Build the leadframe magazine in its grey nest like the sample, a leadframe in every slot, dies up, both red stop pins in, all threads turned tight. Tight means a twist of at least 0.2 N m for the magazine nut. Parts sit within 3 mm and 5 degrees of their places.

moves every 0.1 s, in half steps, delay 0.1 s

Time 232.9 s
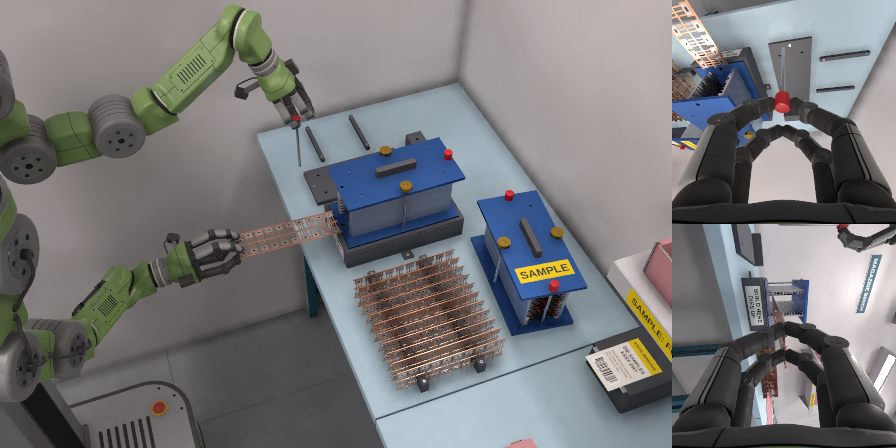C550 R438800491594490533491400497000t518496645i518506645m482506645r482496645e372762407 L475759548542591507484500599012t519512646i518484646m482494646r482504646e385737517

hold
R506506499
R512514501
R509510500
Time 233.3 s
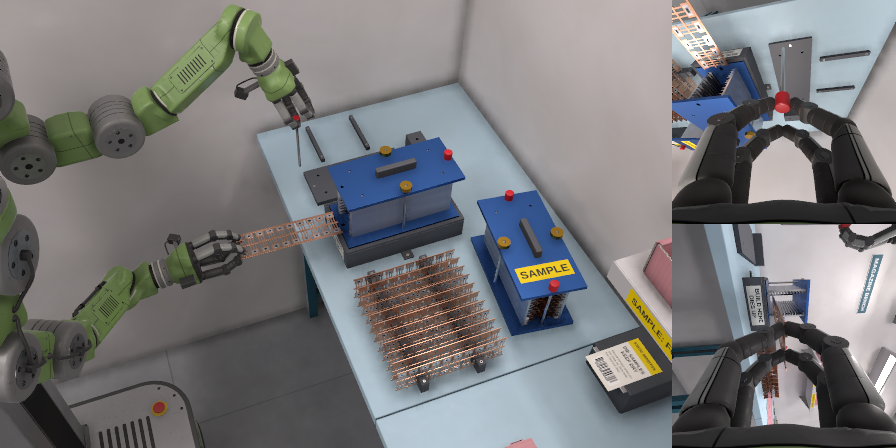C550 R439801491594491533491400497000t518496645i518506645m482506645r482496645e372762407 L475759547542591507484500599012t519512646i518484646m482494646r482504646e385737517

hold
R499498498
hold
R500498500
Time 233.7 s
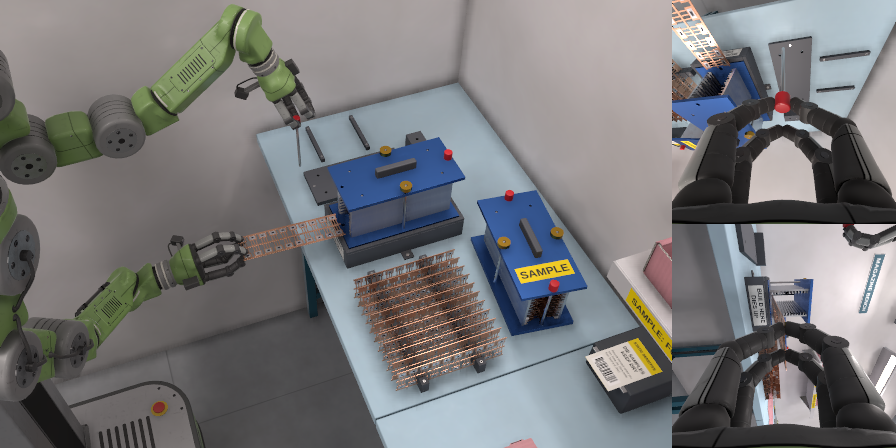C550 R440802491594491533491400497000t518496645i518506645m482506645r482496645e373763408 L475759548542591507484500599012t519512646i518484646m482494646r482504646e385737517

R510496502
R521494505
R527496508
R531500511498500501500
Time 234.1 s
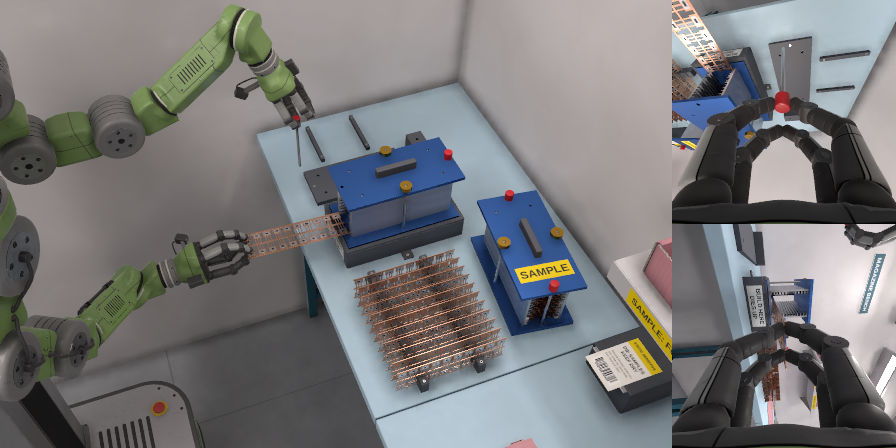C550 R443801492594491533491400497000t518496645i518506645m482506645r482496645e373763409 L475759547542591507484500599012t519512646i518484646m482494646r482504646e385737517

R541508517497500504500
R552514522497502508500
R570514527498502510500 Lt500488495i501520491
R582510527498502510500
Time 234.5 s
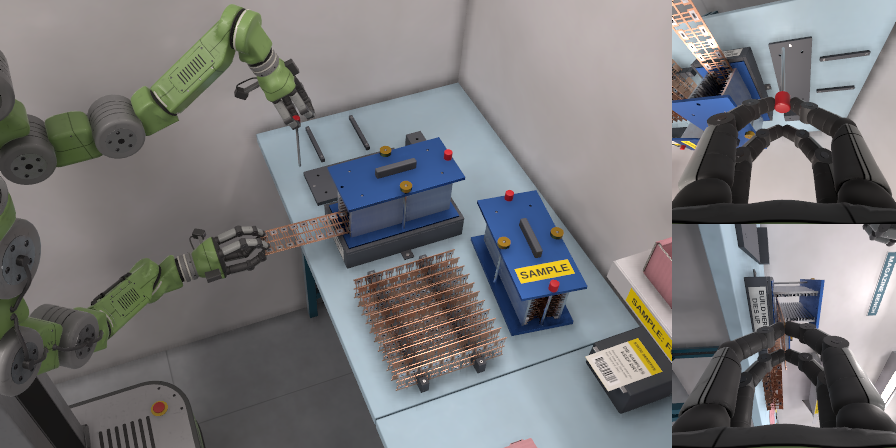C550 R453803496594494533495400498000t518496645i518506645m482506645r482496645e375763414 L475759547542591507484500599012t519512646i518484646m482494646r482504646e385737517

R587506529497500508500
R590502530
R589500528
R586500527499500503500
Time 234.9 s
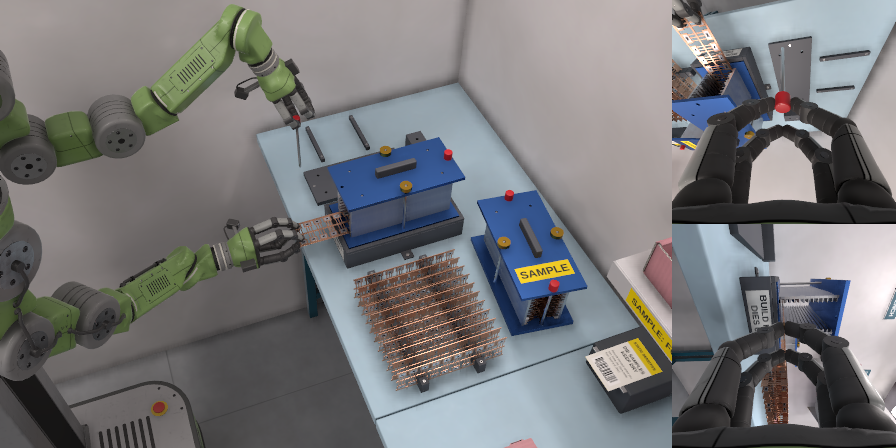C550 R472805503595498532498400499000t518496645i518506645m482506645r482496645e382763424 L475759548542591507484500599012t519512646i518484646m482494646r482504646e385737517

R570500522i500459467m500461470
R551498516499500503500
R526500507
R507498501
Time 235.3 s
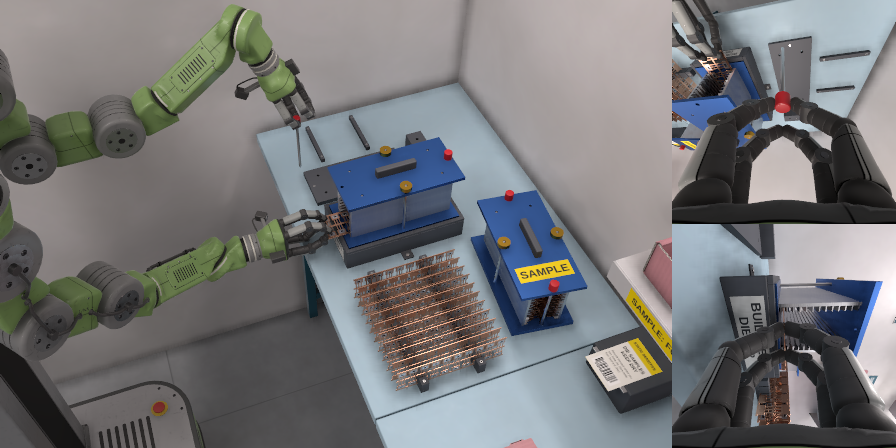C550 R485805508595499532499400499000t518496645i518506645m482506645r482496645e391761434 L475759548542591507484500599012t519512646i518484646m482494646r482504646e385737517

hold
hold
Rt500521487i500467478m500468480r500531479
Rt500507496i500487494m500488494r500512494
Rt500499500i500500501m500500501r500500501
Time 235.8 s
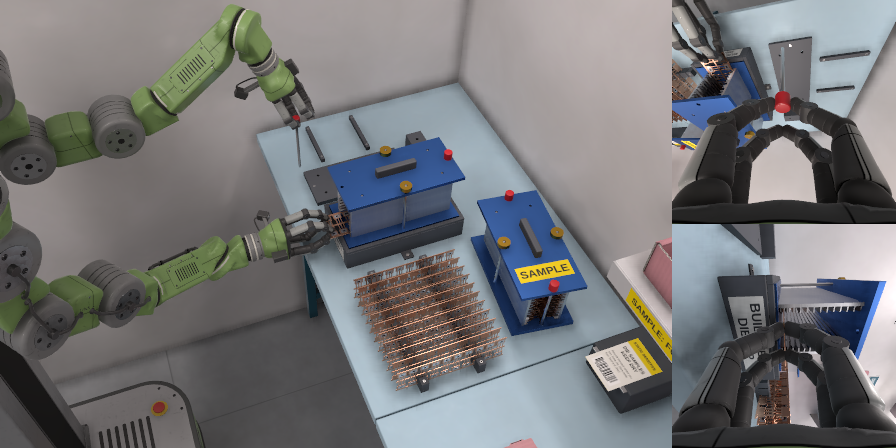C550 R485805508595499532500400500000t518495645i518506645m482506645r482495645e391761434 L475759547542591507484500599012t519512646i518484646m482494646r482504646e385737517

Rt500499500i500501500m500501500r500499500
Rt500499500i500502500m500502500
Rt500499499i500502499m500502499r500499499
Rt500497499i500503499m500503499r500497499
Ri500503499
Ri500502500m500502500
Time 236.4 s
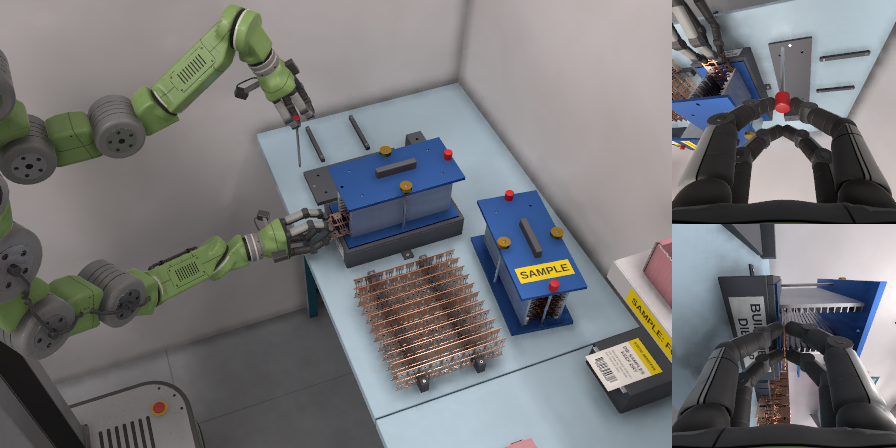C550 R485805508595500532500400500002t518492645i518509646m482509645r482492646e391761434 L475759548542591507484500599012t519512646i518484646m482494646r482504646e385737517

Rt500498501i500502501m500502501r500497500
R495498496t500497502i500502501m500502501r500497501
R480498488505500502500i500502501m500503501r500497501
R466498477514502502500t500498501
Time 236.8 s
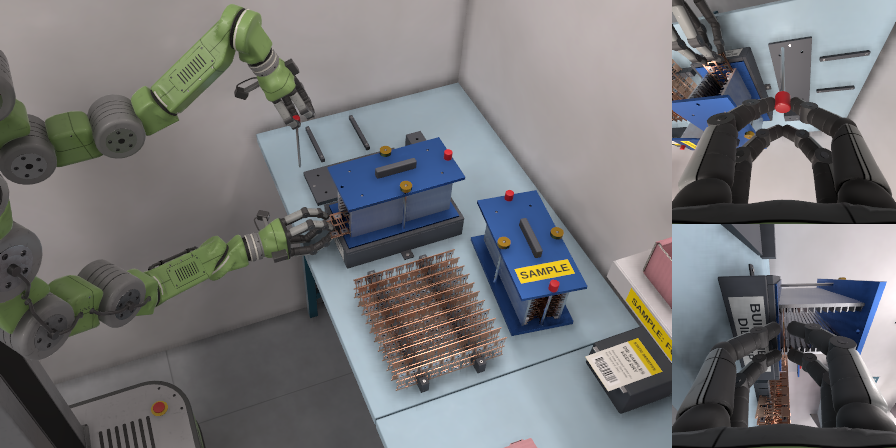C550 R485805508595500532500400500008t518488645i518512646m482512646r482489646e391761434 L475759548542591507484500599012t519512646i518484646m482494646r482504646e385737517

R474500459537508506500
R496496448561512509500i500501500r500499500
R510496441575514510500
R512496442580514510500
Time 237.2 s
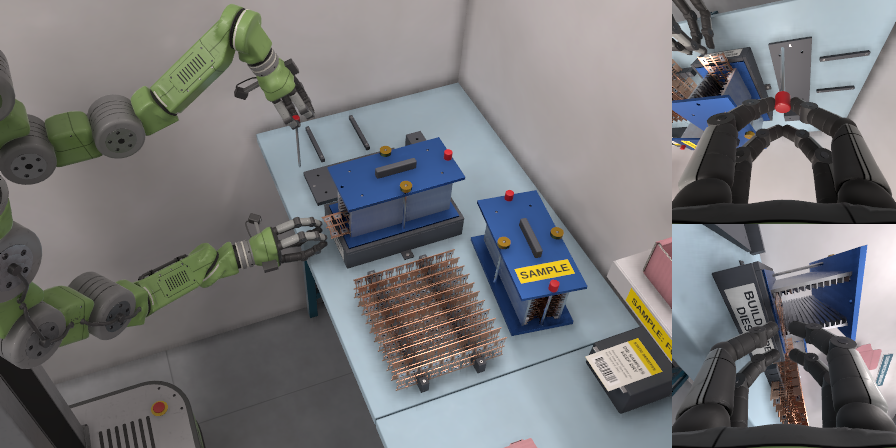C550 R481805500596497527504403475011t518487646i518513646m482514646r482487646e387764429 L474759547542591507484500599012t519512646i518484646m482494646r482504646e385737517

R512498442580514510500
R512496442578514511500
R513496439578514511500
R515500438580514510500
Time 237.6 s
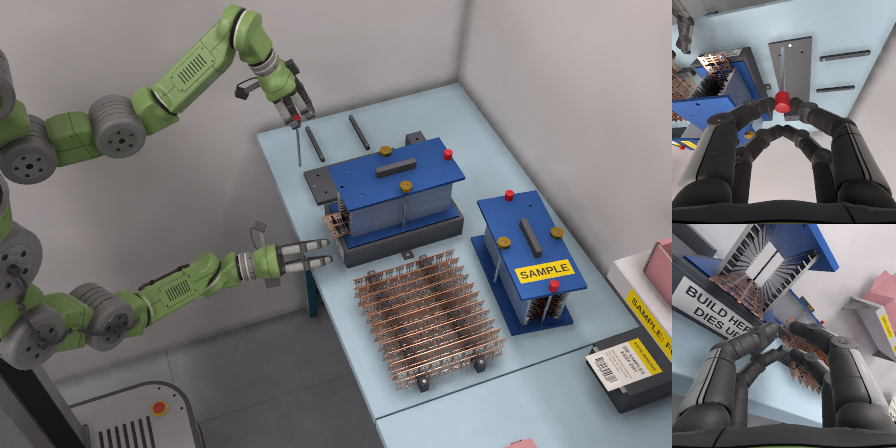C550 R485804488599493515506432427011t518487646i518514646m482514646r482486646e386767425 L475759548542591507484500599012t519512646i518484646m482494646r482504646e385737517

R524512433578514511500
R533524433574514511500
R533528442557512509500
R526522459539508505500
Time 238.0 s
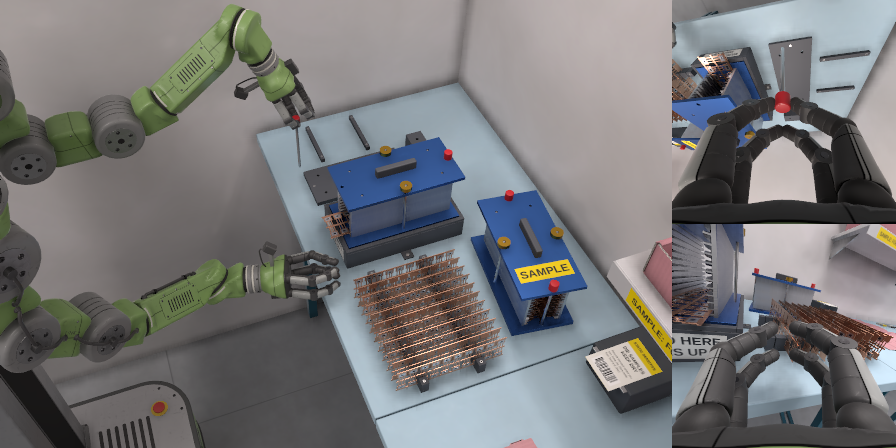C550 R490807475600497502502482402011t518487646i518514646m482514646r482486646e386769422 L475759547542591507484500599012t519512646i518484646m482494646r482504646e385737517

R513514477520504503500
hold
hold
R497496499500500500500
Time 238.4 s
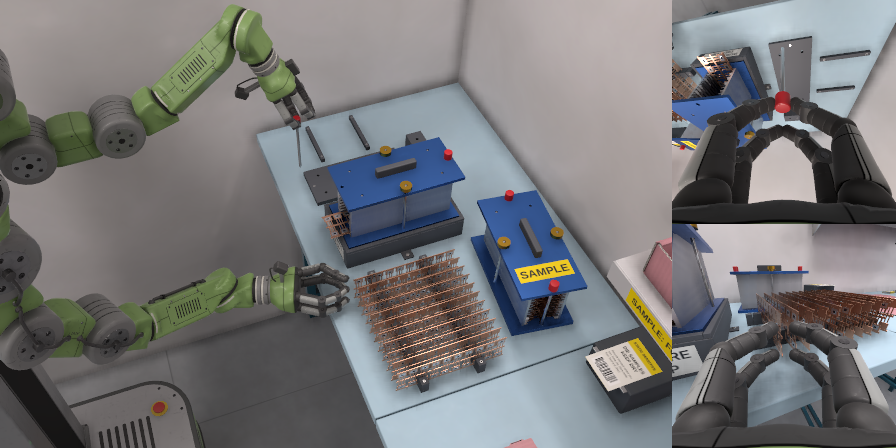C550 R494811469600500498498500400011t518487646i518514646m482514646r482486646e387769421 L475759547542591507484500599012t519512646i518484646m482494646r482504646e385737517

R500498500
R513498502
R523498506
R527496508
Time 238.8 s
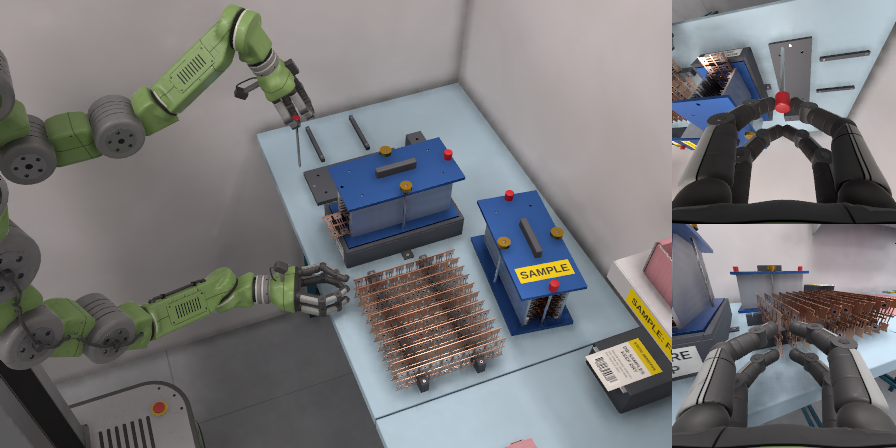C550 R495810470600500498498500400011t518487646i518514646m482514646r482486646e389769423 L475759547542591507484500599012t519512646i518484646m482494646r482504646e385737517

R523498509
R513498504
hold
hold
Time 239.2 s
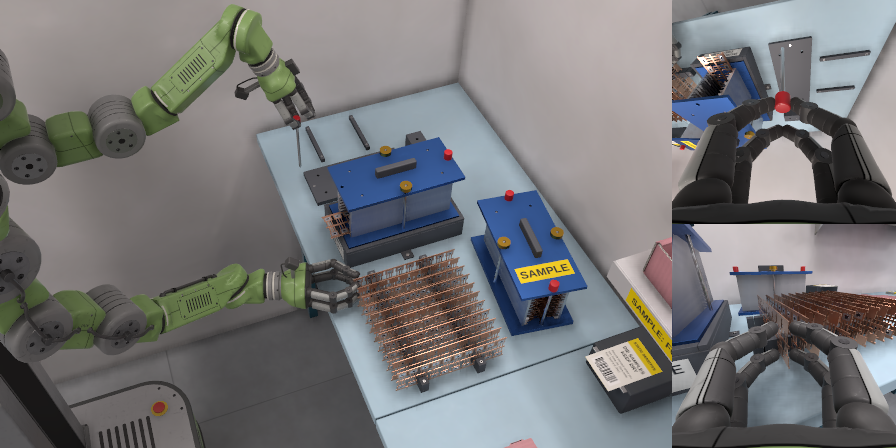C550 R499810471600500498498500400011t518487646i518514646m482514646r482486646e392768425 L475759548542591507484500599012t519512646i518484646m482494646r482504646e385737517

hold
hold
Rt500504500i500496500m500496500r500504500
hold
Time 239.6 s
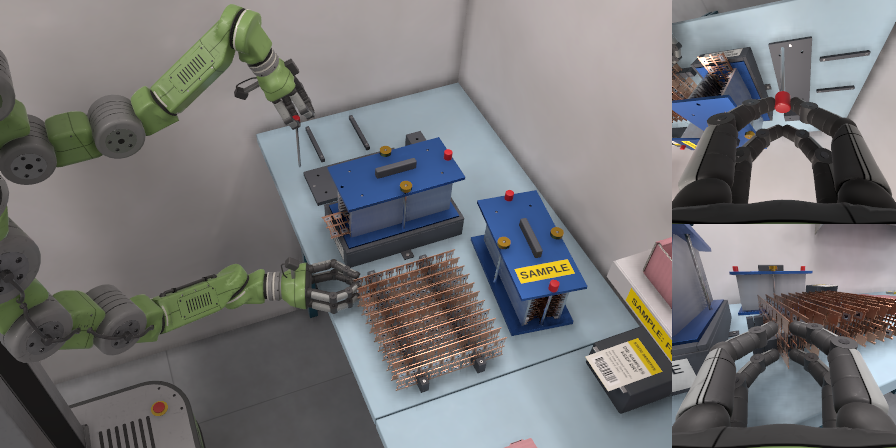C550 R499810471600500498498500400011t518487646i518514646m482514646r482486646e392768425 L475759547542591507484500599012t519512646i518484646m482494646r482504646e385737517

R499498498t500504500i500496500m500496500r500504500
Rt500505500i500495500m500501500r500504500
Ri500501500m500501500r500504500
Rt500504500i500501500r500504500
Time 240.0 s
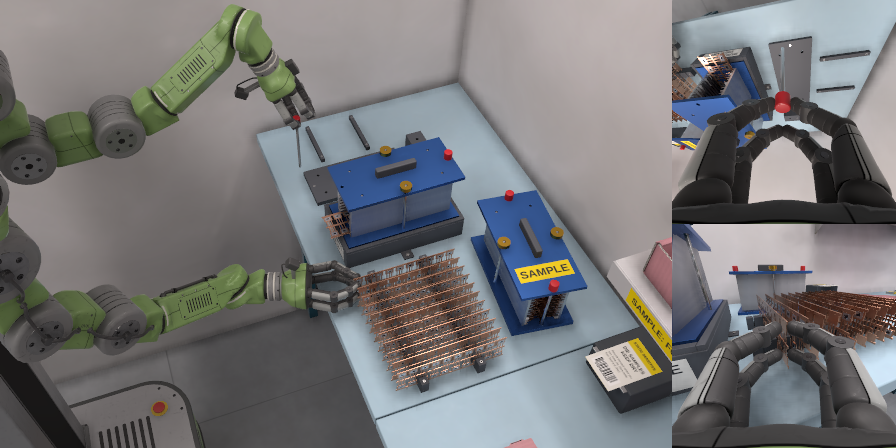C550 R500810471600500498498500400003t518491646i518510647m482511647r482491646e392768425 L475759547542591507484500599012t519512646i518484646m482494646r482504646e385737517

R499498498t501500500i500498500m500499500r500501500
Rt500512494i500479490m500480491r500517491
R498498496t500523485i500463477m500465478r500532478
R498498496t500530479i500457467m500459469r500538469
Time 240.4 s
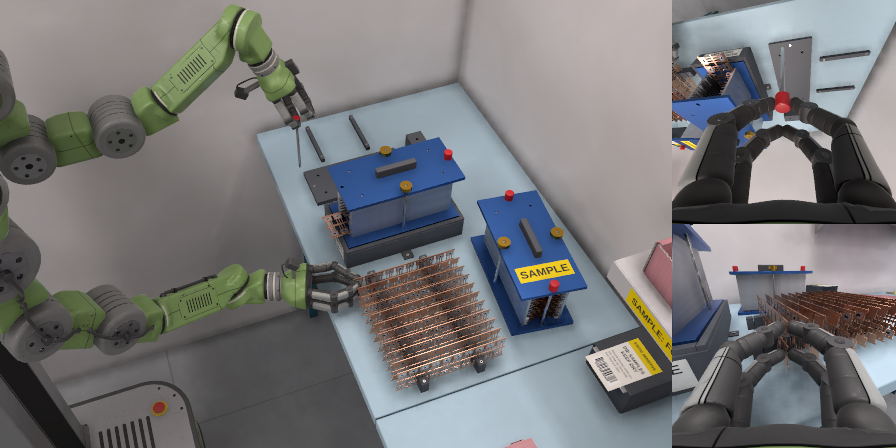C550 R500810471600500498498499400000t519495646i518509647m482510646r482495646e392768425 L475759548542591507484500599012t519512646i518484646m482494646r482504646e385737517

Rt500528480i500459468m500461470r500537471 Li501520492
R498498496t500527481m500461471 Li501520492
R497498495502498499500t500526482r500536472 Li501520492
R497498495502494499500 Li501519491
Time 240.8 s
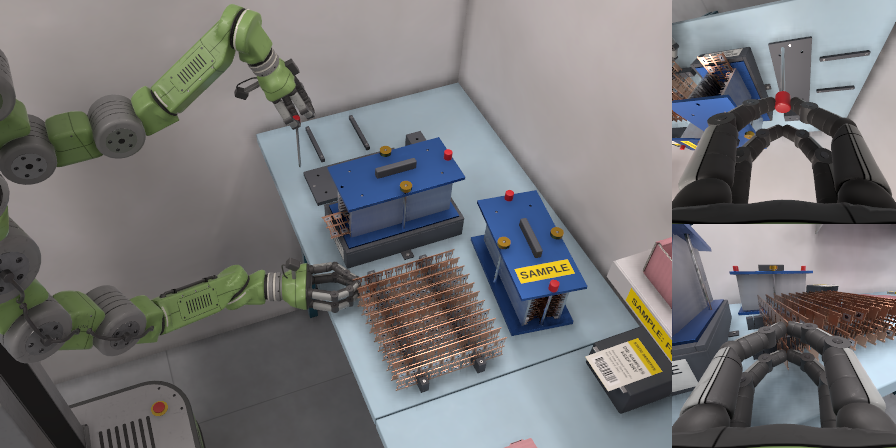C550 R500810471600500499499500400000t518497644i518508646m482508645r482497644e392768425 L475759548542591507484500599012t519512646i518484646m482494646r482504646e385737517

R495498494500486500500 Li501519491
R493498490500476500500 Li501519491
R490498489499468498500 Li501519491
R488498490501468497500 Li501519491
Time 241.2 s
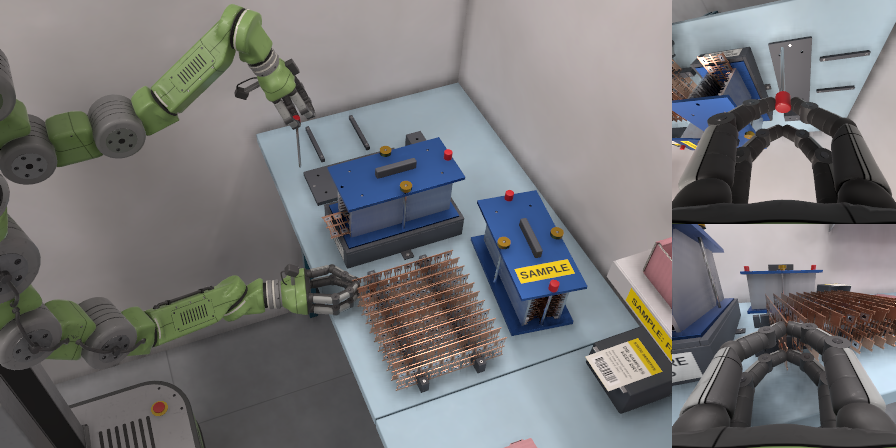C550 R499810470599500512512500401000t519497645i518507646m482507645r482497644e388770419 L475759548542591507484500599012t519513646i518485646m482494646r482504646e385737517

R491500491500476500500 Li501519491
R495500496500484500500 Li501519491
R496486497 Lt499487494i501519492
R497464499 Li501519492
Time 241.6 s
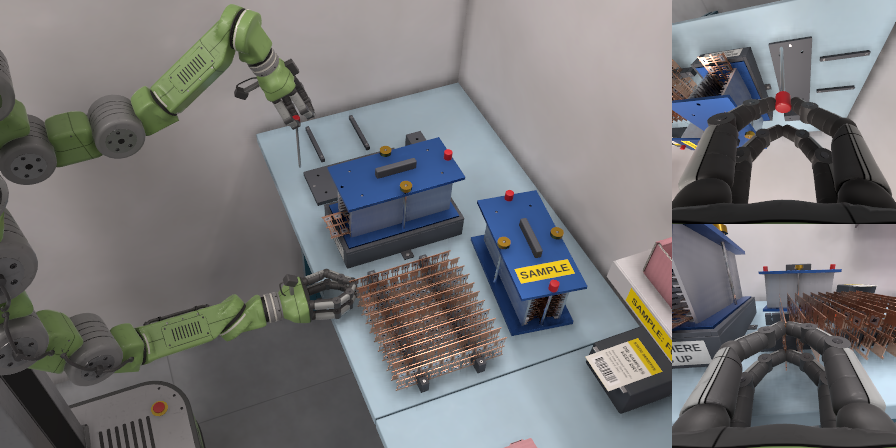C550 R498810470596500527527500404000t519497645i518507645m482507644r482497644e383772413 L475759547542591507484500599012t519513646i518485645m482494646r482504646e385737517

R495440498m500463473 Li501519492
R487428496502498499500 Li501519492
R461432486496494497500
R429444476490492494500
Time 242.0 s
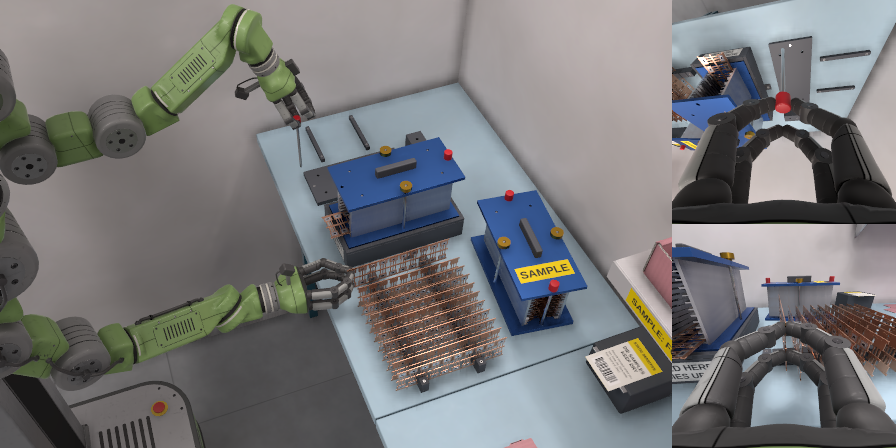C550 R496798469596501528528500404000t519497645i518507645m482507644r482497644e379770409 L475759547542591507484500599012t518513646i518485646m482494646r482504646e385737517

R410464475474494489500
R411480481457496482500
R418490486445500477500
R425496490441502474500
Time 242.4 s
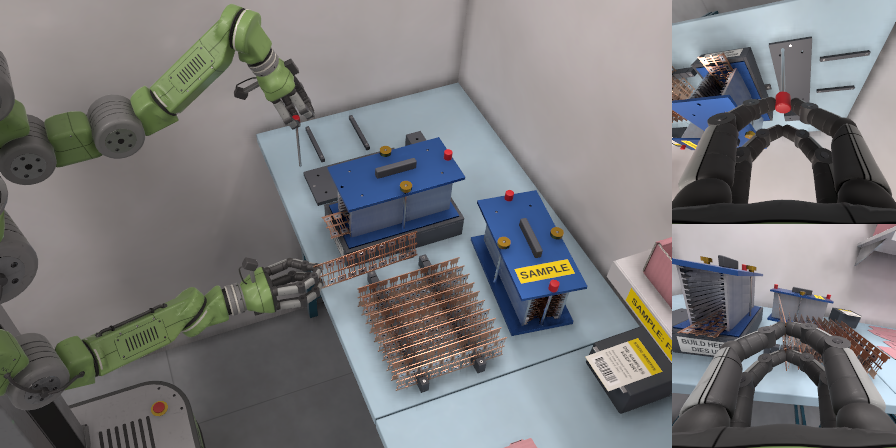C550 R479792464595500532531476408000t519497645i518507645m482507644r482497644e365765399 L474759547542591507484500599012t518513646i518485646m482494646r482504646e385737517

R427496490441502474500
R429496490441502474500
R427496490440500475500
R427496490441500477500
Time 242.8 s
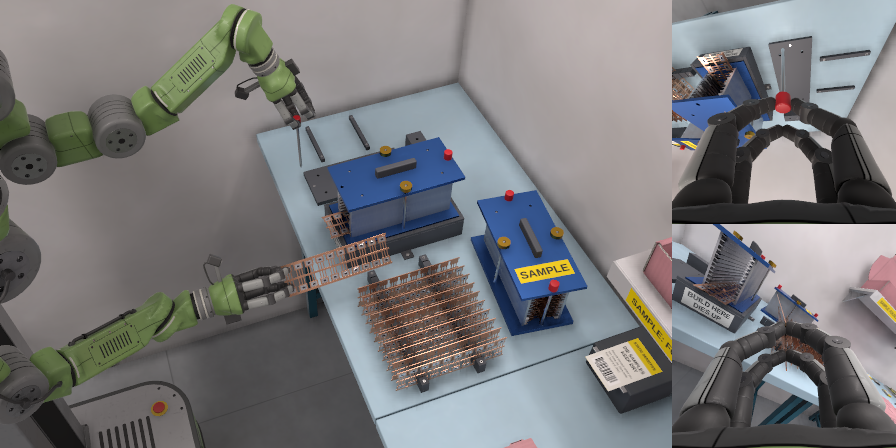C550 R464791462595497531522435427000t519497645i518507645m482507644r482497644e360760390 L475759547542591507484500599012t518513646i518485646m482494646r482504646e385737517

R427496490442502476500e501488454
R427496490441502474500
R429502510444502475500
R434508537447502476500
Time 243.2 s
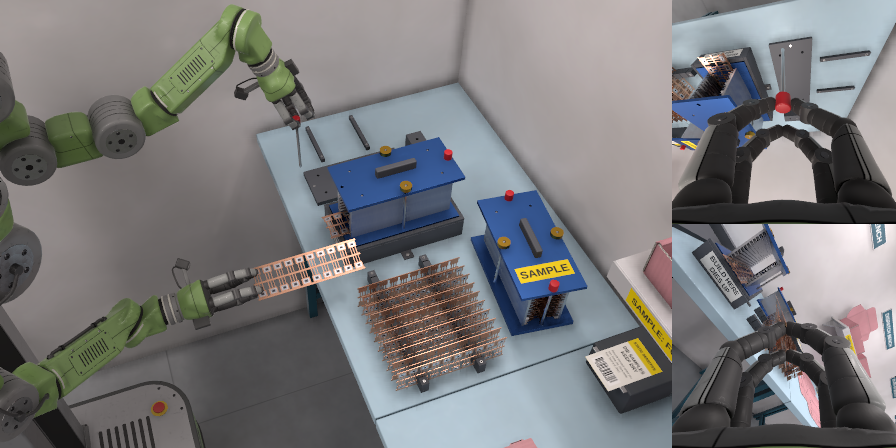C550 R449791460595495532509408461000t519497645i518507645m482507644r482497644e359757381 L475759547542591507484500599012t518513646i518485646m482494646r482504646e385738517

R443518568455502478500
R453524592466502482500
R467524601476502485500
R478520597483500489500
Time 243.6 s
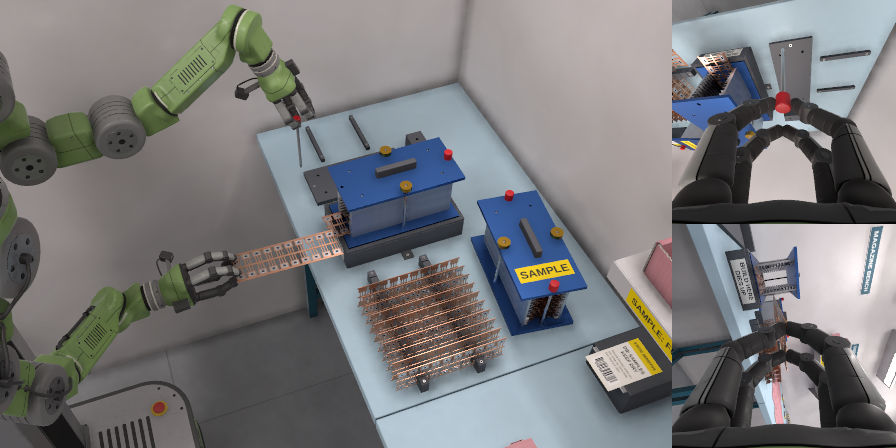C550 R438795475594491533495401489000t519497645i518507645m482507644r482497644e369760387 L475759547542591507484500599012t518513646i518485646m482494646r482504646e385737517

R494512580487500493500
R508504559
R512500532
R506498512
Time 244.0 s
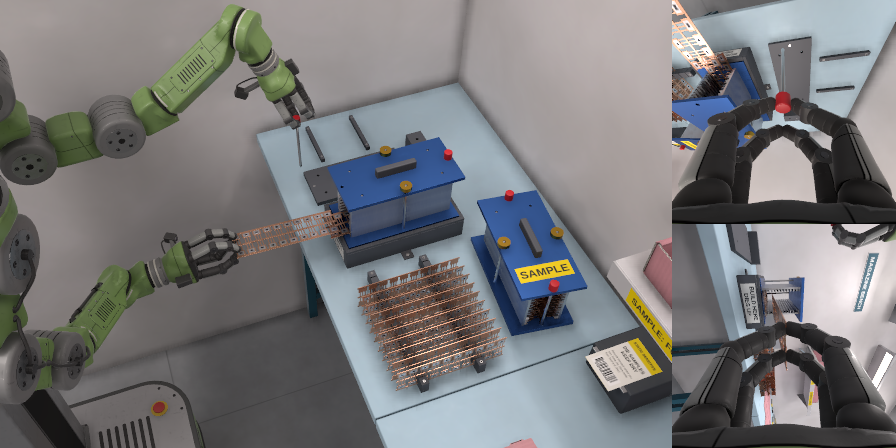C550 R438797490594489533490401496000t519497645i518507645m482507644r482497644e372764403 L475759548542591507484500599012t518513646i518485646m482494646r482504646e385738517

hold
hold
R499500498
R504508500
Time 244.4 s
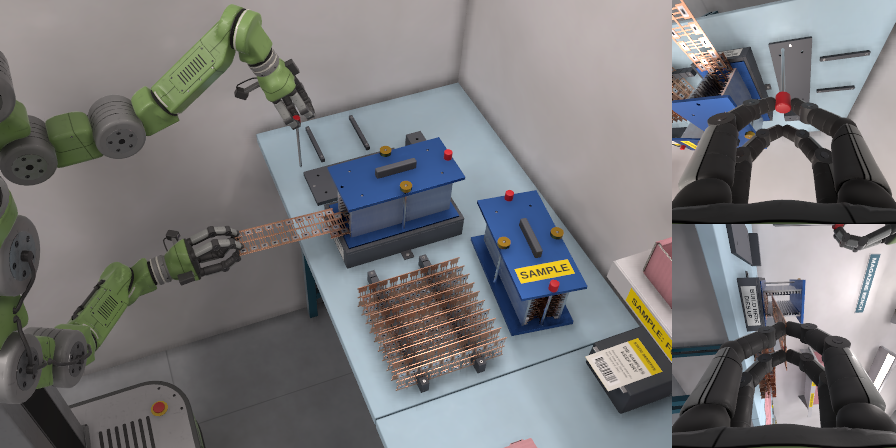C550 R438797491594490533491400496000t519497645i518507645m482507644r482497644e372764405 L475759547542591507484500599012t518513646i518485646m482494646r482504646e385738517

R509514500
R506510499
R502504499
hold
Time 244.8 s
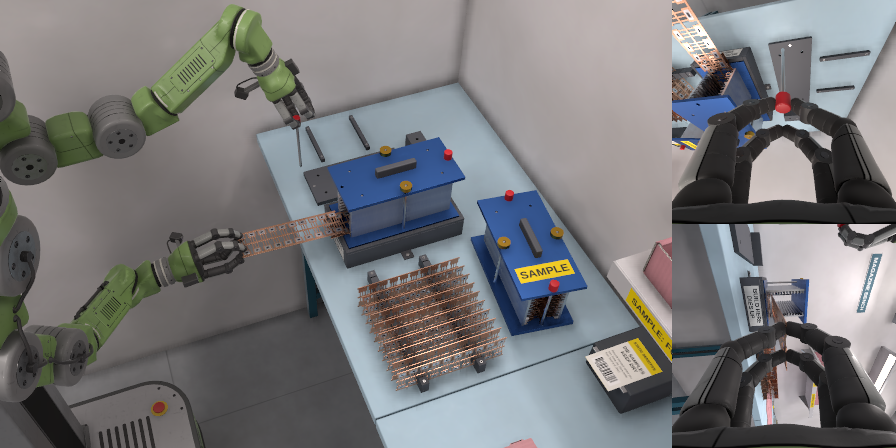C550 R440800491594490533491401496000t519497645i518507645m482507644r482497644e372765406 L475759548542591507484500599012t518513646i518485646m482494646r482504646e385738517

Lt501487494i499519492
R500498500 Li499519492
R510496502 Li499519492
R521494505 Li499519492
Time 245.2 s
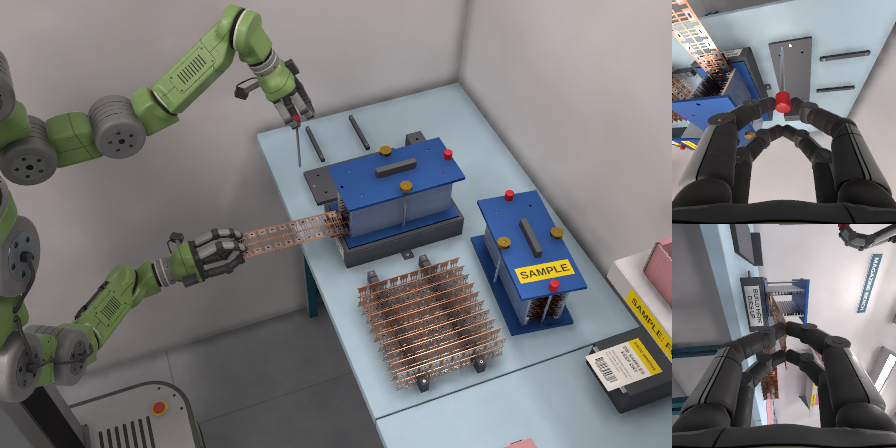C550 R440800492594490533491400496000t519497645i518507645m482507644r482497644e372765406 L475759547542591507484500599012t519513646i518485646m482494646r482504646e385738517

R529496508 Li499519492
R533502512500500500500 Li499519492
R542508516497500504500 Li499519492
R554512521497500508500 Li499519492
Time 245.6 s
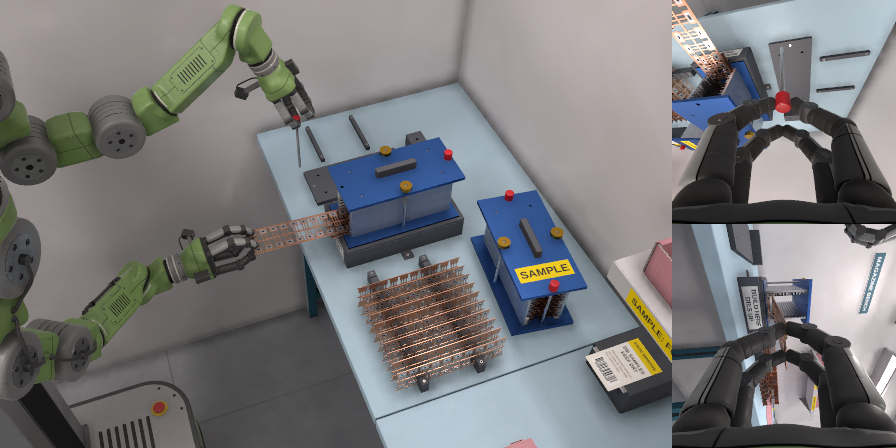C550 R447800494594490533491400496000t519497645i518507645m482507644r482497644e373765409 L475759547542591507484500599012t519513646i518485646m482494646r482504646e385738517

R569510525497500511500 Li499518492
R580508528494500510500 Li499518492
R588504531495500507500 Li499519492
R590502530498500505500 Li499519492
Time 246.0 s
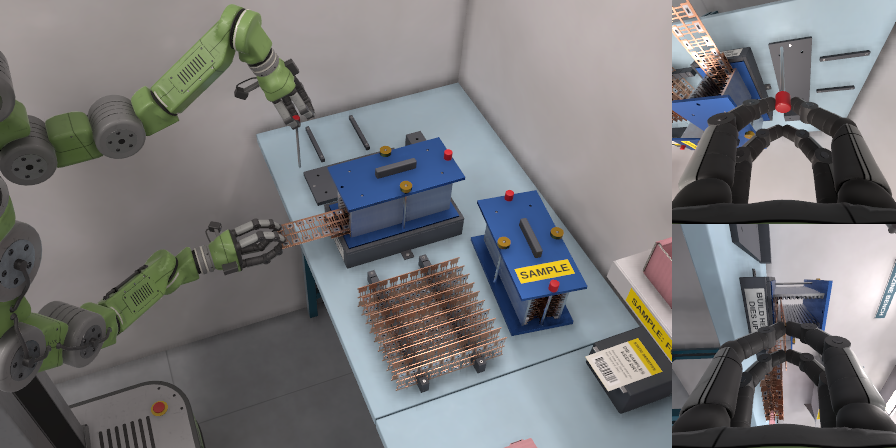C550 R462802500594497533497400500000t519497645i518507645m482507644r482497644e377765416 L475759547542591507484500599012t519513646i518485646m482494646r482504646e385738517

R589500528 Li499519492
R586500527499500503500 Li499518492
R570500522 Li499518492
R549498517
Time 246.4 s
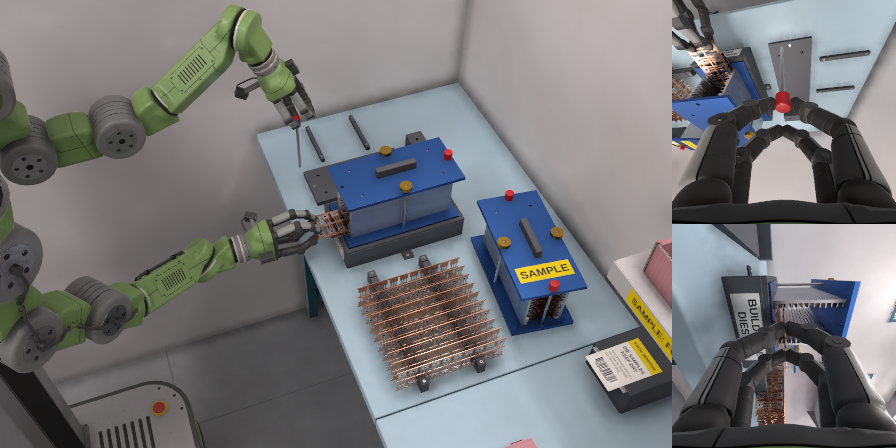C550 R481803506595498533498400500000t519497645i518507645m482507644r482496644e386764428 L475759548542591507484500599012t519513646i518485646m482494646r482504646e385738517

R524498508
hold
R499498498
hold
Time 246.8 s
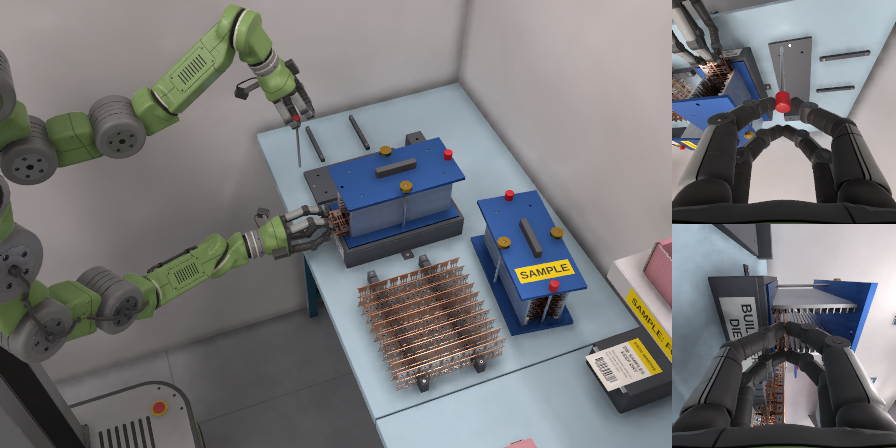C550 R486803508595499533499400500000t519497645i518507645m482507644r482496644e390763432 L475759548542591507484500599012t519512646i518485646m482494646r482504646e385738517

Rt500521487i500467478m500471482r500529481
Rt500508496i500488494m500489495r500511495
Rt500499500i500500501m500500501r500500501
Rt500499500i500501500m500501500r500499500
Rt500499499i500501499m500501499r500499499
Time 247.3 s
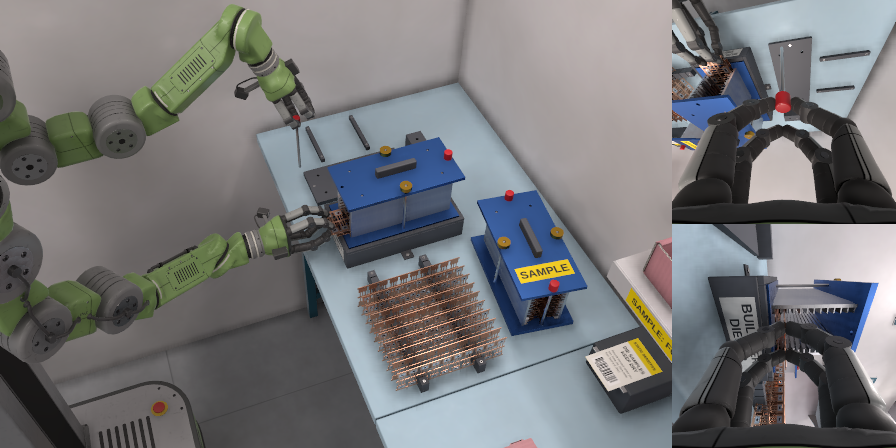C550 R486803508595499533499400500000t519495645i518508646m482508645r482495645e390763432 L475759548542591507484500599012t519512646i518485646m482494646r482504646e385738517

Rt500498499i500502499m500502499r500499499
Rt500497499i500503499m500503499r500498499
Rt500497500i500503500m500503500r500498499
Rt500497500i500501500m500501500r500498499
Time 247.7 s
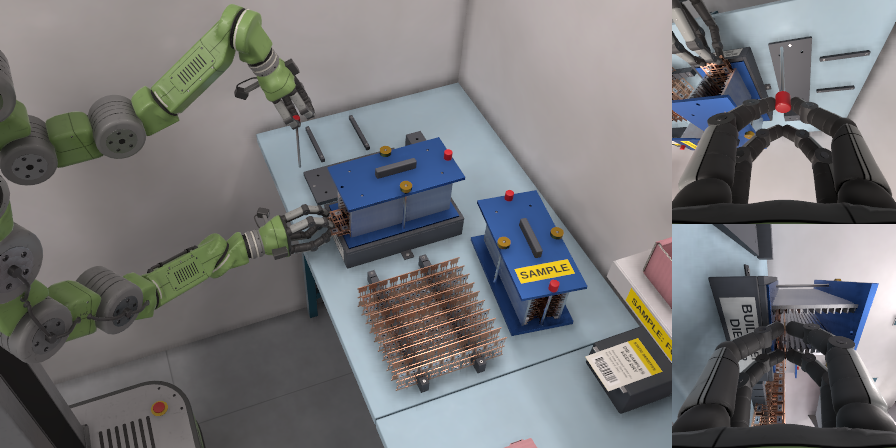C550 R486803508595499533499400500002t519493644i518510645m482510645r482493645e390763432 L475759548542591507484500599012t519512646i518485646m482494646r482504646e385738517

Rt500499500m500499500
R495498496m500498500
R479498486505502502500
R466500475515502503500t500499501m500500501r500499501
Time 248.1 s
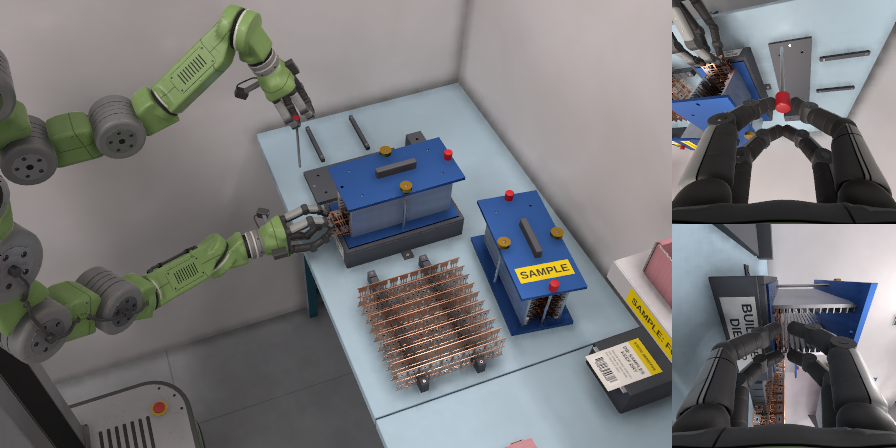C550 R485803508595499533499400500005t519490645i518512645m482510644r482491644e390763432 L475759548542591507484500599012t519512646i518485646m482494646r482504646e385738517

R477502456539506506500i500500501r500499501
R498500440563512508500t500497501i500501501m500502501r500497502
R511500431575514510500t500497501i500502501m500502501r500497502
R516502431580514510500m500503501
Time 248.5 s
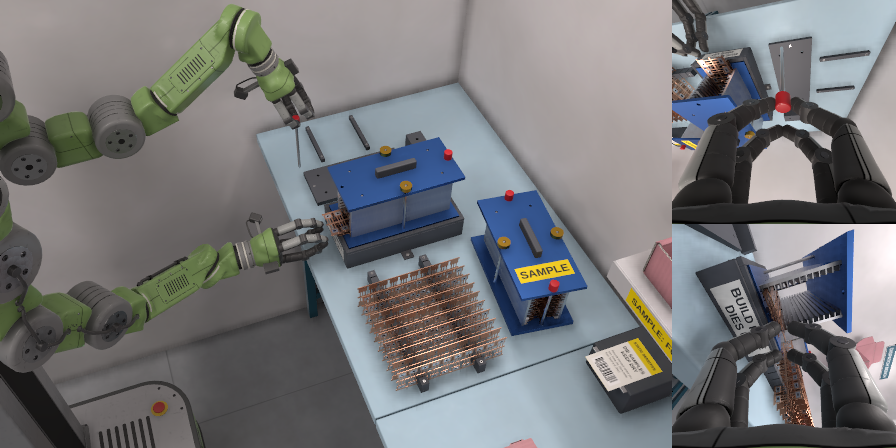C550 R482803498596495526504405468008t519489646i518512646m482511645r482489645e386766426 L474759547542591507484500599012t519512646i518485646m482494646r482504646e385738517

R514502432581514512500r500498501
R514500432581514512500
R515500429581514512500
R519504429581516512500t500499500r500499500
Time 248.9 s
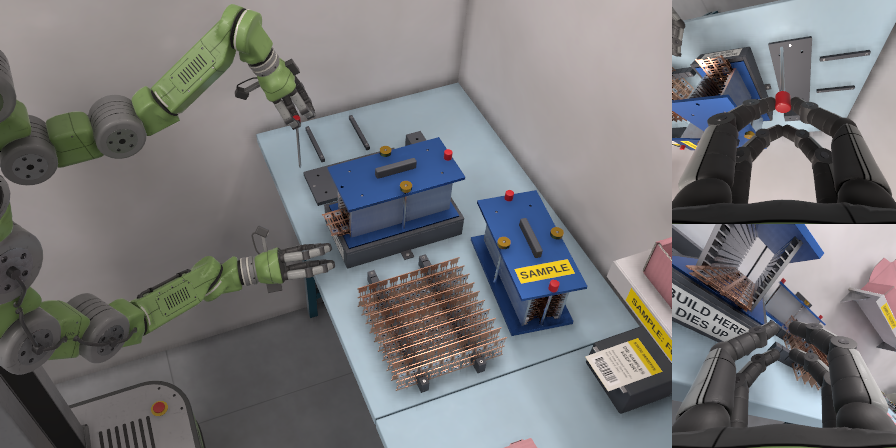C550 R486803484599493513506439421010t519487646i518513646m482513646r482487647e384769422 L475759548542591507484500599012t519512646i518485646m482494646r482504646e385738517

R528518424578516511500
R535526425573514510500
R535528437556510507500
R528522454537506506500
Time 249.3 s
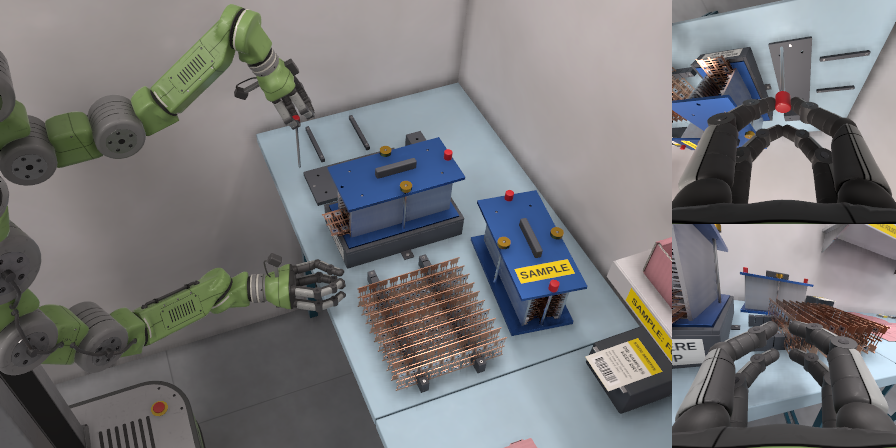C550 R493807468600497501500488401011t519486646i518513646m482514646r482486647e384771418 L475759547542591507484500599012t519512646i518485646m482494646r482504646e385738517

R514512475520504503500
hold
hold
hold
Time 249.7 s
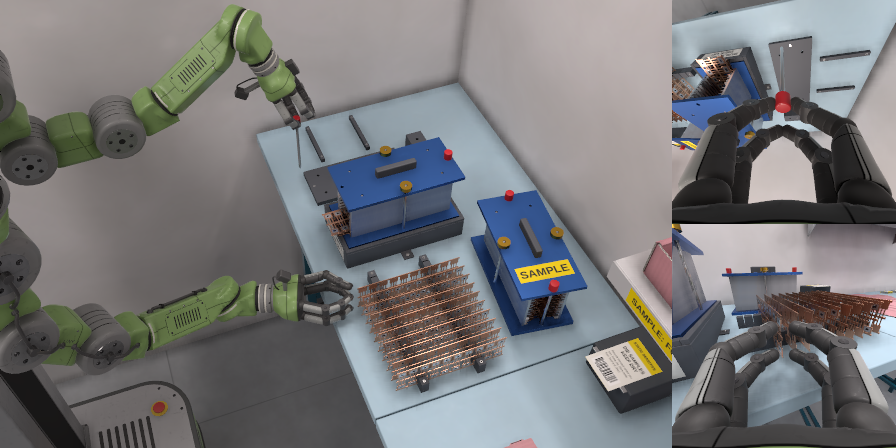C550 R495810464600500498498500400011t519486646i518513646m482514646r482486647e385771418 L475759547542591507484500599012t519512646i518485646m482494646r482504646e385738517

hold
R499500498
R507500501
R518502504498500501500
R524500508
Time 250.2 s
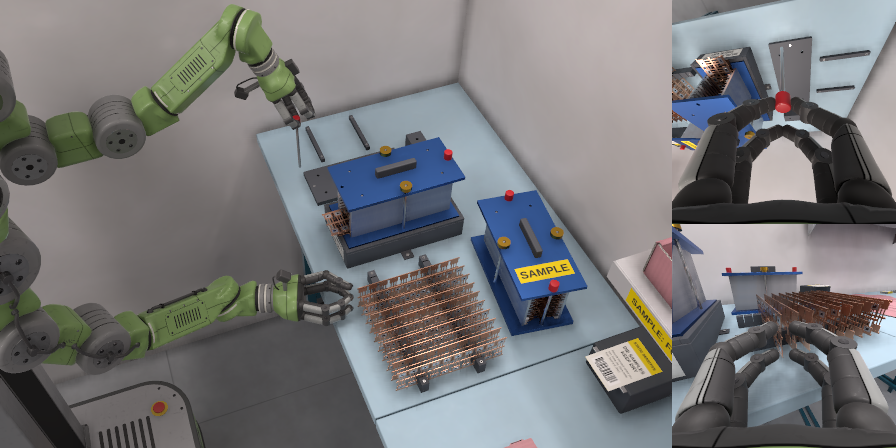C550 R496810464600500498498500400011t519486646i518513646m482514646r482486647e386771418 L475759547542591507484500599012t519512646i518485646m482494646r482504646e385738517

R526498507
R519498506
R508498503
hold
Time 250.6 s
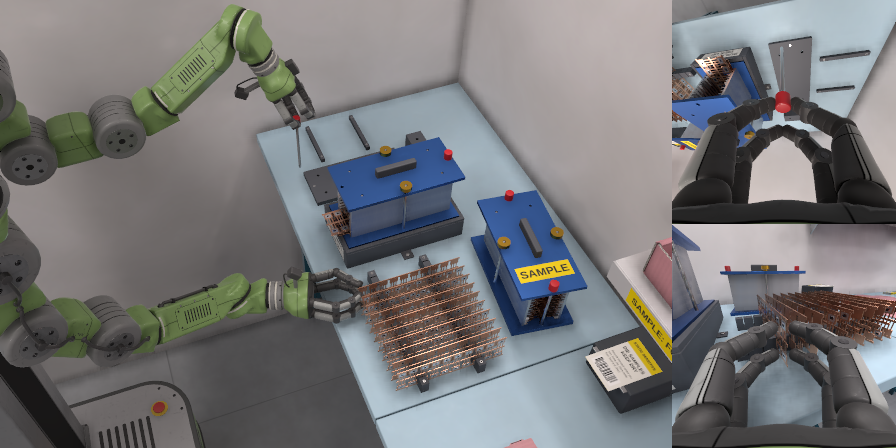C550 R501810466600500498498499400011t519486646i518513646m482514646r482486647e390770421 L475759548542591507484500599012t519512646i518485646m482494646r482504646e385738517

hold
hold
Rt500504500i500496500m500496500r500505500
hold
